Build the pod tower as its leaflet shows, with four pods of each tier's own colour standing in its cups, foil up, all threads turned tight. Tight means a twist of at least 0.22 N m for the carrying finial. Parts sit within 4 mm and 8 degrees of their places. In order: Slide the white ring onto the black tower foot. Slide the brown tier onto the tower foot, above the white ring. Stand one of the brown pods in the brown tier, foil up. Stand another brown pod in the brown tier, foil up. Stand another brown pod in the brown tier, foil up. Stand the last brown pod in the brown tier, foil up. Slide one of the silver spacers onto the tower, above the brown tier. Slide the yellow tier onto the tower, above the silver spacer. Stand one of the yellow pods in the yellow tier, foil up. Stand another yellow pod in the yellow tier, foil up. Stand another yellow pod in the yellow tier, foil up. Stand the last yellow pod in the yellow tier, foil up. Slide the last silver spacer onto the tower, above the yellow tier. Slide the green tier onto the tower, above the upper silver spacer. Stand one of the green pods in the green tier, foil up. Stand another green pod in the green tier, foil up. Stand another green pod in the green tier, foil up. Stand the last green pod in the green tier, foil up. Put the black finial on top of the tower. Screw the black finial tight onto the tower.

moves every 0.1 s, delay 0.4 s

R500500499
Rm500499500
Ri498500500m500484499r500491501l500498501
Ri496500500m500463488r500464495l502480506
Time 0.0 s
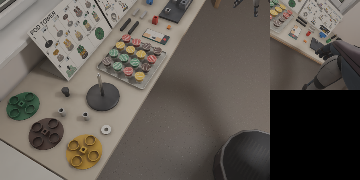C556 R624674473500600500425500566080t513490603i518589604m503590605r489590602l476588586e708641454

Ri496500500m501452468r502446473l505455497
Ri497500500m502463463r502455456l506448474
Rm502483472l504465460
Rr501496480
Rm500498494l500499487
Rm500500496r500500498l501500498
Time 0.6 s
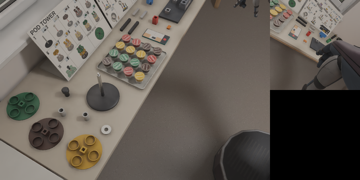C556 R624674473500600500425500566065t513490603i514589604m504546586r490544589l479556590e708641454

R499499498r500501496l500501498
R497501494497501502500r500500498l501500498
R492503487492502504500r500500498
R488505479487503507500r500500499l500500499
R483506471481504510500e497502502
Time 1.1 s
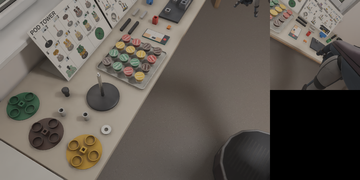C556 R624674473500600500425500566060t513489603i513589604m505536563r492533559l482532553e708641454

R480506463474506512500e497503502
R478504456468509512500e496504504
R476501449461512512500e495506506
R476497445454515511500e495507507
R477491443448518509500e494509508
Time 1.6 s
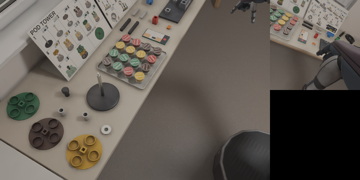C556 R618676464489597479428506569061t513489603i513589604m505537563r492534556l482532550e707642455

R478485445441520505500e494510508
R479480448435523500500
R481477456431525494500
R483476464426526488500
R484478474423526482500
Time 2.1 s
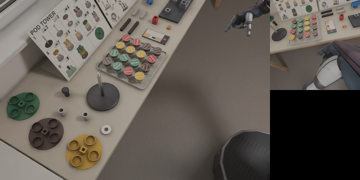C556 R606673436462556426441547566061t513489603i513589604m505537563r492534556l482533550e705645457

R485484484421526476500
R486492492419526471500
R488502498417525466500
R491513502418524462500
R494524502421522460500
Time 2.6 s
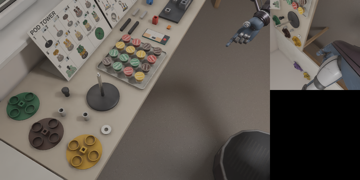C556 R596660419428472437472595489061t513489603i513589604m505537563r492534556l482533550e701650461

R499533499424522458500
R504539496427522457500
R510543492431522457500e495513506
R515544488436522457500e495511505
R519542484442522458500e496510504
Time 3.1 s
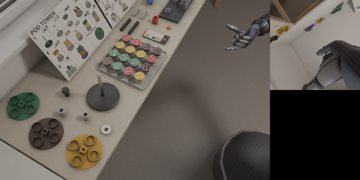C556 R590668421402507516484506401061t513489603i513589604m505537563r492534556l482533550e696658466

R522539482449522459500
R525537481455521461500
R526533481461520464500
R526527482467519467500
R524522484474517470500e497508503
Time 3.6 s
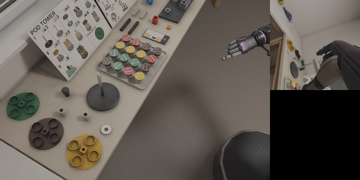C556 R598690416437578501435449444061t513489603i513589604m505537563r492534556l482533550e694664468

R521517486479514474500e497508503
R518513489484511479500e498507503
R514509491489508485500
R509506494494505490500
R504503497497502495500
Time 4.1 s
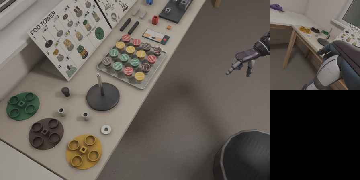C556 R612704407483591462402480496061t513489603i513589604m505537563r492534556l482533550e693668470

hold
hold
hold
hold
R500500498
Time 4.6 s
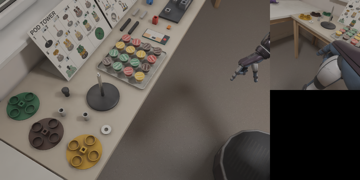C556 R618708404496586450400500508061t513489603i513589604m505537563r492534556l482533550e692670470

hold
R499499498
R499499498
hold
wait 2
R500496499e500497500
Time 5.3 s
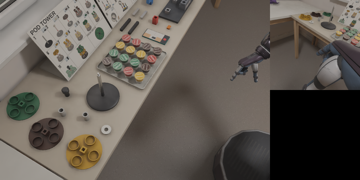C556 R618708403496586450400500508061t513489603i513589604m505537563r492534556l482533550e692670470

R500490499e500491500
R500483499e500483500
R500477499e500478500
R500471499e501474500
R500470499e501474499
R500474499e501476499
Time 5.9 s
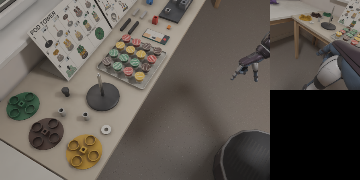C556 R617706403496586450400500507061t513489603i513589604m505537563r492534556l482533550e692668470

R500480499e500479500
R500479499e500479500
R500478499e500478500
R500478498e500479500
R500479498e500479500
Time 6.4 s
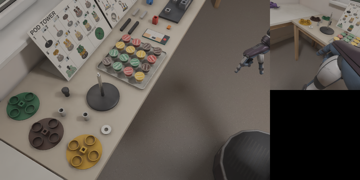C556 R618693403496586450400500508061t513489603i513589604m505537563r492534556l482533550e692656470

R500480499e500479500
R500479499e500479500
R500478499e500479500
R499479499e500479500
R499481499e499480500
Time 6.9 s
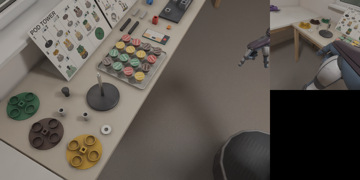C556 R618682403496586450400500508061t513489603i513589604m505537563r492534556l482533550e692646470

R500487498e499483501
R500493498
hold
hold
R500499499
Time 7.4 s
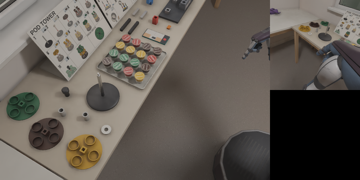C556 R617672404496587450400500508061t513489603i513589604m505537563r492534556l482533550e692635470

hold
hold
B501501500
B505504501
B511509503
B517515505
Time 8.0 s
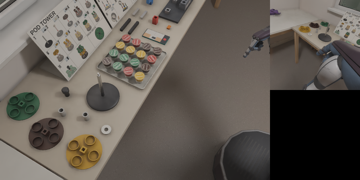C556 R618671403496586450400500508061t513489603i513589604m505537563r492534556l482533550e692633470

B523521507
B528526509
B533530511
B538534512
B543539513
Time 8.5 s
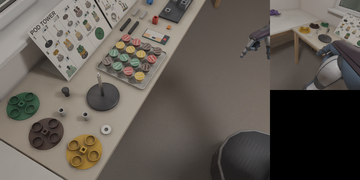C556 R613670403496586450400500507061t513489603i513589604m505537563r492534556l482533550e686633470

B547542514
B550545515
B553547516
B555549516
B555550517
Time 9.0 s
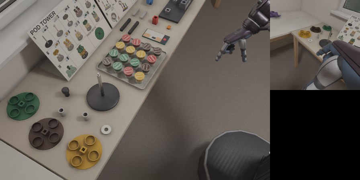C556 R587670399498587450400500503061t513489603i513589604m505537563r492534556l482533550e657633469

B556551517
B555550517
B555550517
B553549516
B551546515
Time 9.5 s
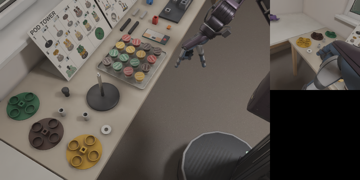C556 R548670391501586450400500497061t513489603i513589604m505537563r492534556l482533550e615633465

B549544515
B545540514
B542538513
B536533511
B531528509
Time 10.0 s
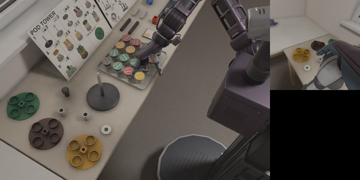C556 R509670381504586450400500491061t513489603i513589604m505537563r492534556l482533550e571633459

B527523508
B521518506
B515513504
B508508502
hold
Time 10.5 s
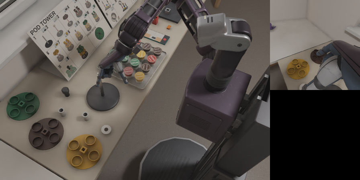C556 R480671371507587450401500487061t513489603i513589604m505537563r492534556l482533550e540633452

hold
hold
hold
hold
hold
